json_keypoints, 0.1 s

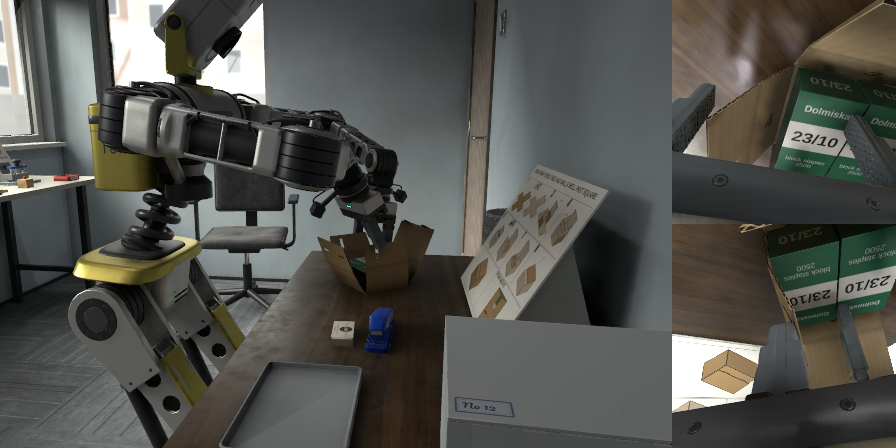R 413 78 107, 38 29 -88, -61 79 0, 0. L 382 209 57, -11 -9 -99, 61 -79 0, 109. Base. Camera 496 -994 363, -16 97 -20, 99 16 0
{"right": {"points": [368.0, 43.2, 212.9, 419.3, 69.6, 107.3, 407.1, 85.5, 107.2]}, "left": {"points": [394.6, 219.3, 175.7, 421.1, 157.8, 56.9, 342.2, 260.2, 56.7]}, "base": [0.0, 0.0, 0.000]}

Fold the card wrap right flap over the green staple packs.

{"right": {"points": [358.6, 55.4, 203.1, 409.8, 81.8, 97.4, 397.6, 97.7, 97.3]}, "left": {"points": [394.2, 219.6, 172.0, 421.1, 158.3, 53.2, 340.9, 260.3, 53.2]}}
